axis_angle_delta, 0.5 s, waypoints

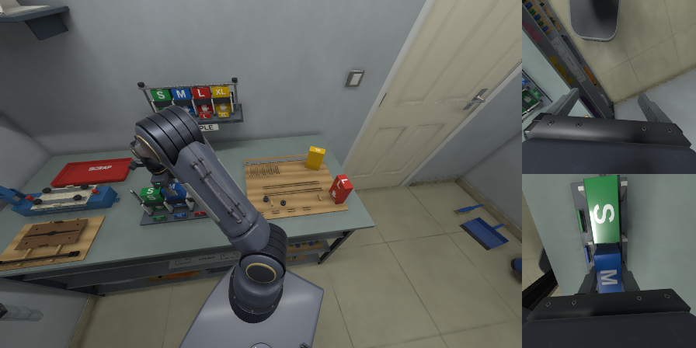R 533 -292 144, -1 0 -100, 56 -83 -1, 39. L 409 176 302, 0 0 -100, 0 100 0, 110. Base. Head -63 49. Camera 8 -70 737, 29 -59 -75, -89 -45 0

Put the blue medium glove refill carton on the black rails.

right position: 0.0 0.0 -1.5; rotation: -0.23 -0.94 -0.26 0.1; gripper: 3.7
left position: 0.0 0.0 0.0
base: 0.0 0.0 0.0
head: 0.1 0.0
